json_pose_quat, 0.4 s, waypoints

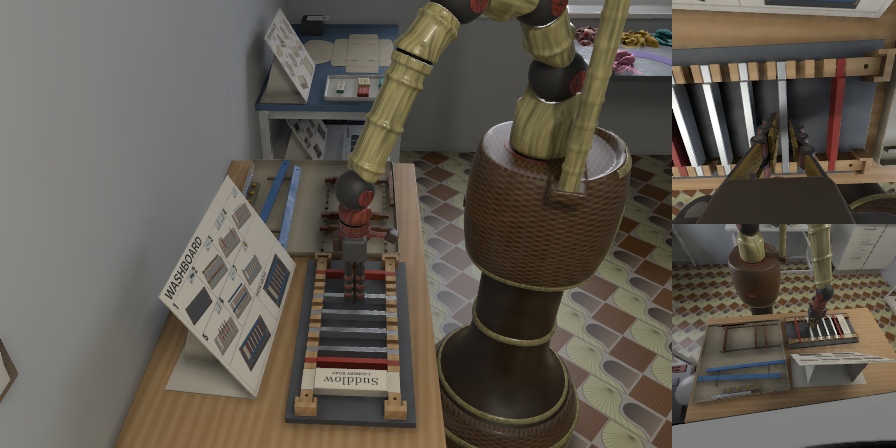R 403 442 59, 0 -1 -100, 24 -97 0, 17. Base. Camera 154 1376 950, 24 -77 -59, -96 -29 -1
{"arm": {"position": [0.403, 0.442, 0.059], "rotation": [0.002, 0.993, 0.119, -0.003], "gripper": 0.017}, "base": [0.000, 0.000, 0.000]}

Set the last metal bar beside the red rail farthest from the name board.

{"arm": {"position": [0.433, 0.415, 0.099], "rotation": [0.000, 0.996, 0.086, 0.000]}}
